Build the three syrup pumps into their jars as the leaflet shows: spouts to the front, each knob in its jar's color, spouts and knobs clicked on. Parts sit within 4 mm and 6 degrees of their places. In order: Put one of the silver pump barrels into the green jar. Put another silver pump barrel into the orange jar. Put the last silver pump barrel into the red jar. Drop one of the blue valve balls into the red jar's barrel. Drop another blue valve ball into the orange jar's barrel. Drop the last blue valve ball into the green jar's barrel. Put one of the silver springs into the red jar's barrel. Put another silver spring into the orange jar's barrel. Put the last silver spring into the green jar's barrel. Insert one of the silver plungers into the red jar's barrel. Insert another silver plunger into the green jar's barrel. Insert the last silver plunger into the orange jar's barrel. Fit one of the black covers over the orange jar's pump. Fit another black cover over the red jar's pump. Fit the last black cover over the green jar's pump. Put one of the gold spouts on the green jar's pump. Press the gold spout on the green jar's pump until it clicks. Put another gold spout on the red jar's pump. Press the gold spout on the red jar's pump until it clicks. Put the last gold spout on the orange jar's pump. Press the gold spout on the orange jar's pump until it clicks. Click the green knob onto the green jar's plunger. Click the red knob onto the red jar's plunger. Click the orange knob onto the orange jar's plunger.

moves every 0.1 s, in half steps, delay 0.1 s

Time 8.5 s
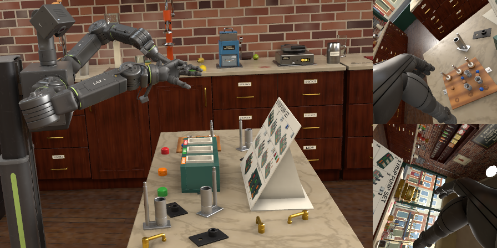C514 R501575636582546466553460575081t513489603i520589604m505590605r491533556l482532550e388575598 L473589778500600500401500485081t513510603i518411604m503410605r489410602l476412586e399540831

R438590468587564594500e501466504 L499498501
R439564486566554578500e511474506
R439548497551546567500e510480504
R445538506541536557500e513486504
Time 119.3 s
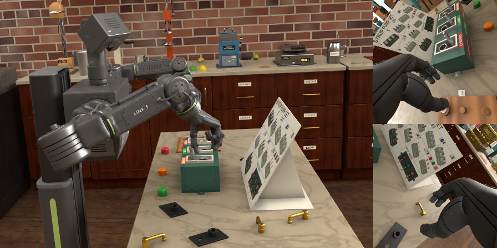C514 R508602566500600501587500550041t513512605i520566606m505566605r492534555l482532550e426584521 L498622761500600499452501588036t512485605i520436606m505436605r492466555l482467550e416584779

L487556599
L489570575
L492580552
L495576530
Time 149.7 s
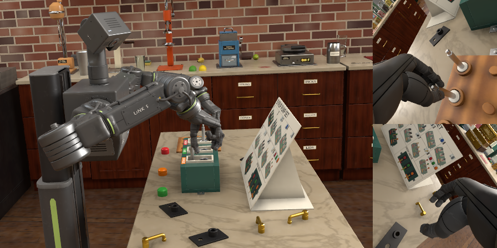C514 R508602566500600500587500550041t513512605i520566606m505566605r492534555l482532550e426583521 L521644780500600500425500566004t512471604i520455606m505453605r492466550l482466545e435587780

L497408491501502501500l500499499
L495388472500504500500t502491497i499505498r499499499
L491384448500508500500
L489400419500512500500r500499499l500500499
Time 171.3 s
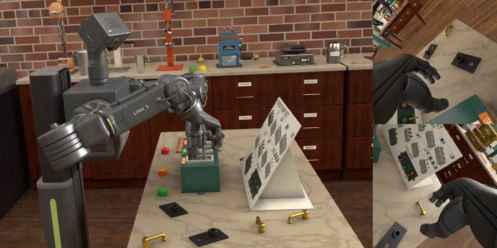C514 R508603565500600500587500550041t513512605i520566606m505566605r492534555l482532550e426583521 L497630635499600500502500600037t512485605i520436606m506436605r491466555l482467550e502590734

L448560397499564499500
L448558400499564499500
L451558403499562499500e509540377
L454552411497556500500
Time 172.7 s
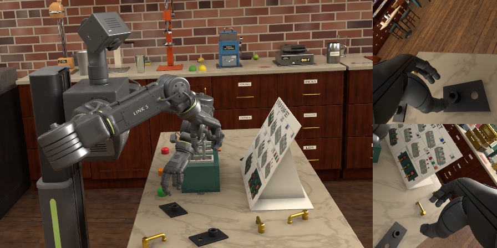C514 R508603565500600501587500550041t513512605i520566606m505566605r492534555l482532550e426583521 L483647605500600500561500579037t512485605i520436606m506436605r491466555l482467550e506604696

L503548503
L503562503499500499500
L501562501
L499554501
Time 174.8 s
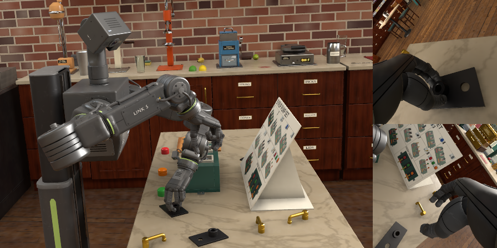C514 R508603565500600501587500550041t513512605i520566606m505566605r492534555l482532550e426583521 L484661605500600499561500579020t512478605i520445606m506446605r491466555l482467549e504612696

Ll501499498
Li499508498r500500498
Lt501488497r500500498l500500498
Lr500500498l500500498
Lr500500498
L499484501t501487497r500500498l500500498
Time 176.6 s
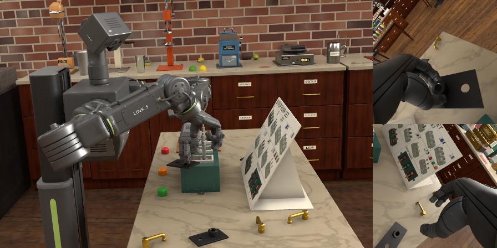C514 R508603565500600501587500550041t513512605i520566606m505566605r492534555l482532550e425583521 L495629629501600499516500599019t512477605i521445606m505446605r492464547l481465543e505592723

L538446588501450501500
L538446588501450501500
L538446588501450501500
L538450588501448501500
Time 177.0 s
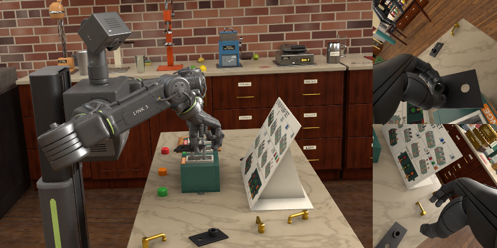C514 R508603566500600501587500550041t513512605i520566606m505566605r492534555l482532550e425583521 L501621643500600500487501599019t512477605i521445606m505446605r492464547l481465543e499586739

L537454587500450500500
L530478571500458500500
L520508550501472499500
L509522527
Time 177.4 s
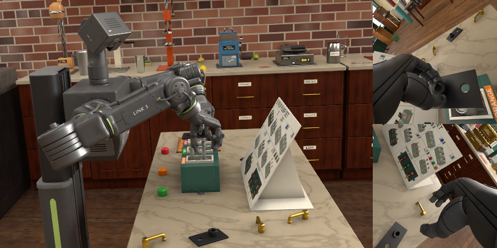C514 R508602566500600501587500550041t513512605i520566606m505566605r492534555l482532550e425583521 L507614656500600499461501592019t512477605i521445606m505446605r492464547l481465543e491582751

L504520513
hold
hold
hold
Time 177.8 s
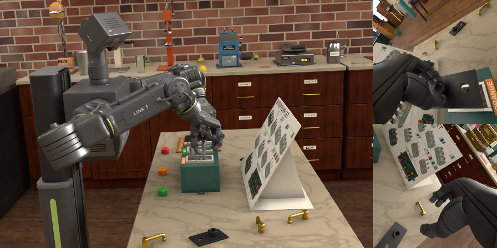C514 R508603566500600501587500550041t513512605i520566606m505566605r492534555l482532550e425583521 L508618658501600500458500591019t512477605i521445606m505446605r492464547l481465543e489583753

hold
L500502500499500504500
L504504499498502510500
L506508497498504513500
L506510497498504513500
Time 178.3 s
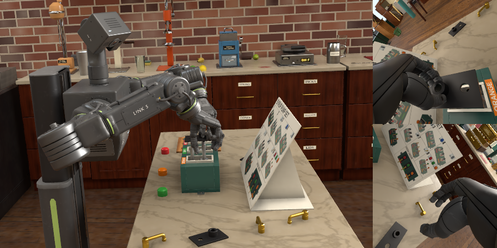C514 R508602566500600501587500550041t513512605i520566606m505566605r492534555l482532550e425583521 L508618658497600500458499591019t512477605i521445606m505446605r492464547l481465543e490584753

L503512500
L501514501
L499514501
L497514503
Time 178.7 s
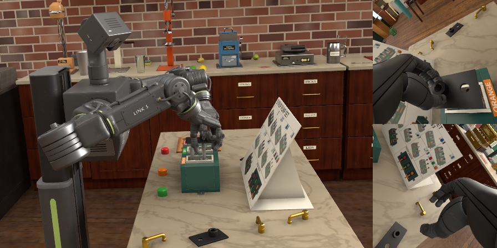C514 R508603566500600501587500550041t513512605i520566606m505566605r492534555l482532550e425583521 L509620658493600499460498591019t512477605i521445606m505446605r492464547l481465543e490586753

L497514503
L497514503
L497514503500498500500
L497512503500496500500
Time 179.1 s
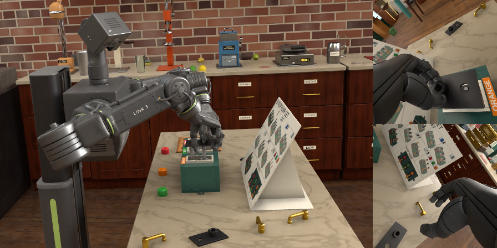C514 R508603566500600501587500550041t513512605i520566606m505566605r492534555l482532550e425583521 L509623658493600499460498591019t512477605i521445606m505446605r492464547l481465543e490587753

L494512503500494500500e499500501
L494512503500494500500e497498506
L494514503
L497514503i498510497
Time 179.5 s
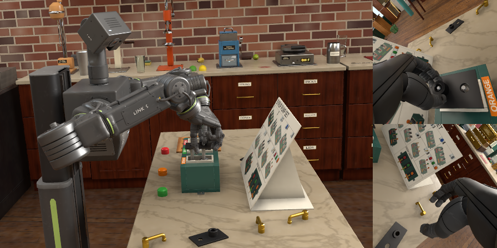C514 R508602566500600501587500550041t513512605i520566606m505566605r492534555l482532550e425583521 L508625658493600499457498590019t512477605i521445606m505446605r492464547l481465543e490587753

L499514501
L499512501
hold
L499498501
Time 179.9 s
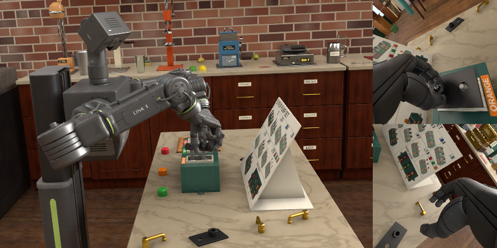C514 R508602566500600501587500550041t513512605i520566606m505566605r492534555l482532550e425583521 L509627658493600499456498590019t512477604i520445606m505446605r492464547l481465543e490588753

hold
hold
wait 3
L497492503
L497486503
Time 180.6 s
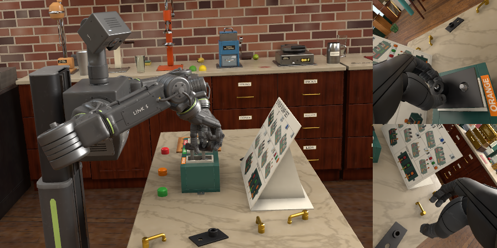C514 R508603566500600501587500550041t513512605i520566606m505566605r492534555l482532550e425583521 L509627658493600499456498590019t512477604i520445606m505446605r492464547l481465543e490588753

L497486503
hold
hold
hold
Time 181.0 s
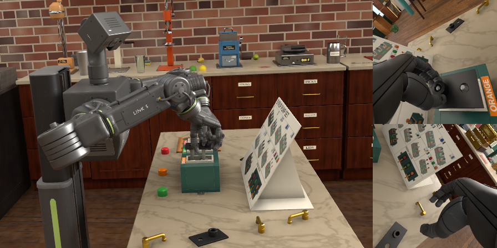C514 R508603566500600501587500550041t513512605i520566606m505566605r492534555l482532550e425583521 L508625658493600499456498590019t512477604i520445606m505446605r492464547l481465543e490587753

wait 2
L499498501499500499500
L499502501499500496500
L497506503
L497510503
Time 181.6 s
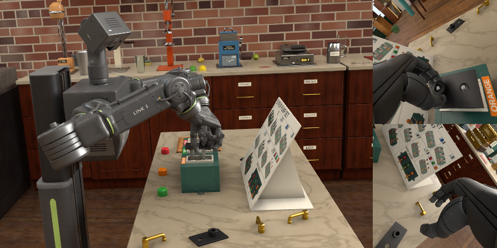C514 R508603566500600501587500550041t513512605i520566606m505566605r492534555l482532550e425583521 L509625658494600499456499590019t512477604i520445606m505446605r492464547l481465543e490587754

L497514503
L499512501
hold
hold
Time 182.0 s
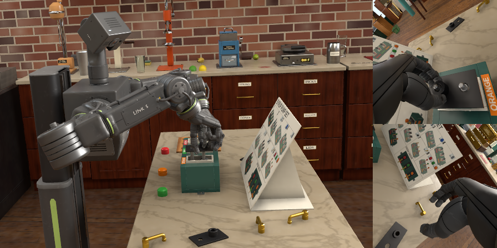C514 R508603566500600501587500550041t513512605i520566606m505566605r492534555l482532550e425583521 L509627658494600499456499590019t512477604i520445606m505446605r492464547l481465543e489588754

hold
hold
L497508503
L497518503
L497528503
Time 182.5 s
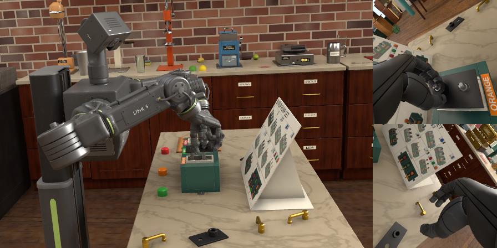C514 R508603566500600501587500550041t513512605i520566606m505566605r492534555l482532550e425583521 L509628658494600499456499590019t512477604i520445606m505446605r492464547l481465543e489589754

L499530501
L499530501
L499526501
hold
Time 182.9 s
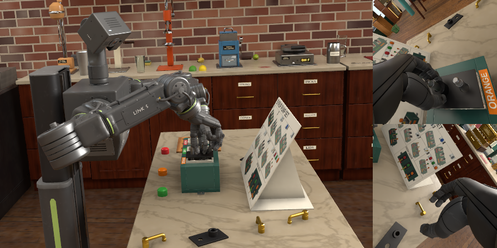C514 R508603566500600501587500550041t513512605i520566606m505566605r492534555l482532550e425583521 L509633658494600499456499590019t512477604i520445606m505446605r492464547l481465543e489591754

hold
hold
L497500500
hold
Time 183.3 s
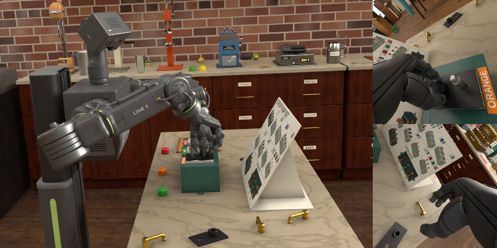C514 R508603566500600501587500550041t513512605i520566606m505566605r492534555l482532550e425583521 L509635658494600499456499590019t512477604i520445606m505446605r492464547l481465543e489593754

hold
hold
Lt501493499i499505499m500502500
Lt500499500i500501500m500501500
Lt500501500i500499500m500499500
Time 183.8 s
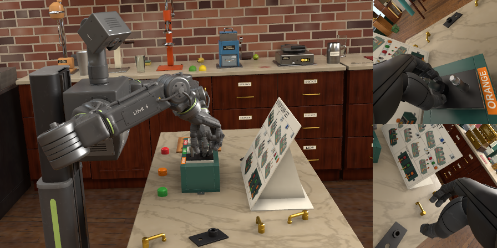C514 R508603566500600501587500550041t513512605i520566606m505566605r492534555l482532550e425583521 L509635658494600499456499590019t512477605i520445606m505446605r492464547l481465543e489593754

Lt500501500i500498500m500498500
Lt500502500i500498500m500497500
Lt500502500i500497500m500497500
Lt501505500i500494499m500494500r500500502l500501503
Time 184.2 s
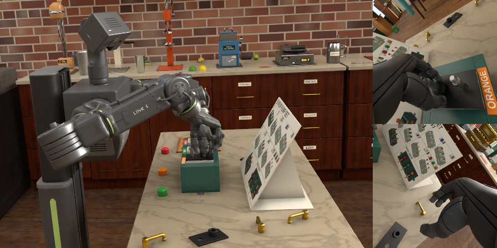C514 R508603566500600501587500550041t513512605i520566606m505566605r492534555l482532550e425583521 L509635658494600499456499590024t511480605i520443606m505444605r492464547l481465543e489593754

Lt501503500r500501503
Li500497499r500502506l501502505
Ll500501503
Lr500500503l500500502
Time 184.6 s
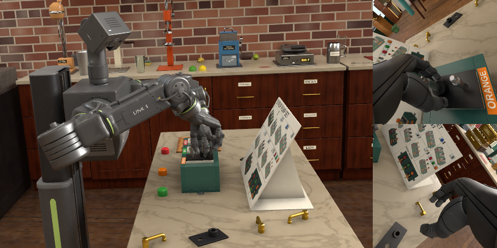C514 R508603566500600501587500550041t513512605i520566606m505566605r492534555l482532550e425583521 L509635658494600499456499590033t512483605i520438605m505438605r492466552l482466547e489593754

Lr500500502l500500501
Lr500500502l501500501
hold
Ll500500501
Lr500500501l500500501
L499496501t500502500i500498500m500498500
L497478503
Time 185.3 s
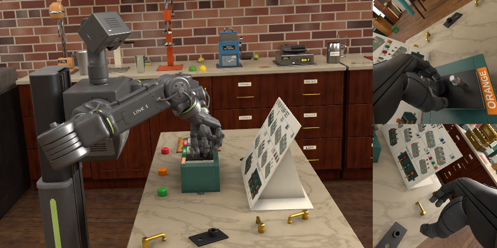C514 R508603566500600501587500550041t513512605i520566606m505566605r492534555l482532550e425583521 L509635658494600499456499590033t512483605i520438605m505438605r492466555l482467549e489593754

L499456504
L504426510500502500500
L514410523500504500500
L536430552500508500500
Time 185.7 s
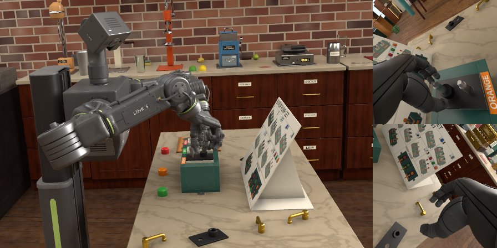C514 R508603566500600501587500550041t513512605i520566606m505566605r492534555l482532550e425583521 L509627659495600499457499590037t512485605i520436605m505436605r492466556l482467549e489590754

L555466580500512500500
L570500602500516497500e448508547
L577516612500518497500
L579522613500518497500
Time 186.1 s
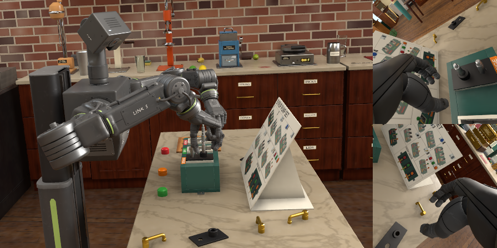C514 R508602566500600501587500550041t513512605i520566606m505566605r492534555l482532550e425583521 L518622671495600499463499593037t512485605i520436605m505436605r492466556l482467549e484588760

L579522613500518497500
L579522613501516496500
L579522613501516496500
L577522612501518496500
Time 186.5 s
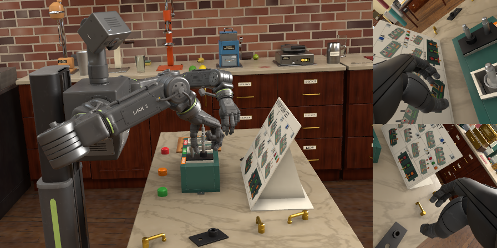C514 R508602566500600501587500550041t513512605i520566606m505566605r492534555l482532550e425582521 L532625690496600499473500596037t512485605i520436605m505436605r492466556l482467549e478591765

L577524612501518496500
L577524612501518496500e517506486
L577526609501516496500e532490478
L573532602501516496500e533480474
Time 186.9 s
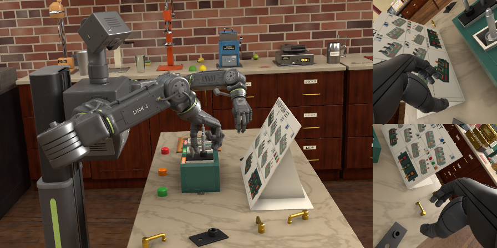C514 R508602566500600500587500550041t513512605i520566606m505566605r492534555l482532550e425582521 L545629708498600499483501598037t512485605i520436605m505436605r492466556l482467549e478593764

L565544590501514496500e539480468
L544560563e530494474
L523574536
L508572514504502499500
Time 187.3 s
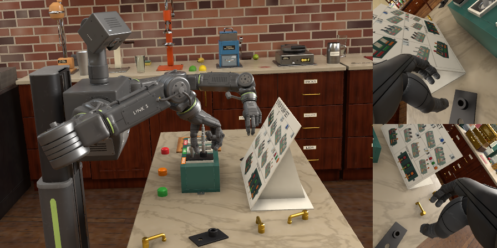C514 R508603566500600500587500550041t513512605i520566606m505566605r492534555l482532550e425583521 L555637722499600498490502599037t512485605i520436605m505436605r492466556l482467549e483591760

L501560504
L497538500
L497520500
hold
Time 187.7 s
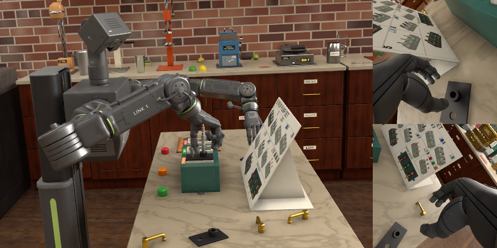C514 R508602566500600500587500550041t513512605i520566606m505566605r492534555l482532550e425583521 L556647723499600500490500600037t512485605i520436605m505436605r492466556l482467549e485594758

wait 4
L499498499
L497498497
hold
hold
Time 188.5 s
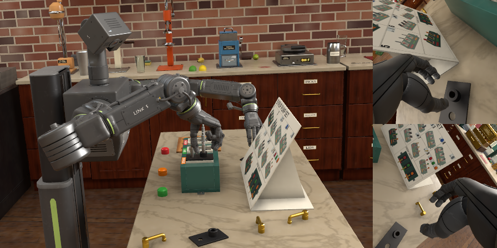C514 R508602566500600500587500550041t513512605i520566606m505566605r492534555l482532550e426583521 L556647723499600500490500600037t512485605i520436605m505436605r492466556l482467549e485595758

hold
L499514501499500499500
L499530501
L499550501500500497500
L499562501
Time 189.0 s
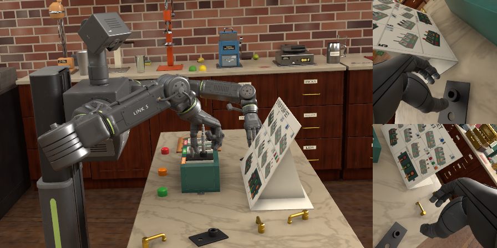C514 R508602566500600500587500550041t513512605i520566606m505566605r492534555l482532550e426583521 L556649723499600500490500600037t512485605i520436605m505436605r492466556l482467549e485596758

L499558501
L499548501
L497530500
hold
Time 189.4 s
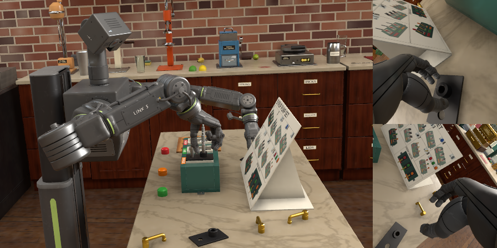C514 R508602566500600500587500550041t513512605i520566606m505566605r492534555l482532550e426583521 L556659723500600500490500600037t512485605i520436605m505436605r492466556l482467549e485600757

hold
hold
hold
Lt501494500i500505500m500505500l500501501
L499498501
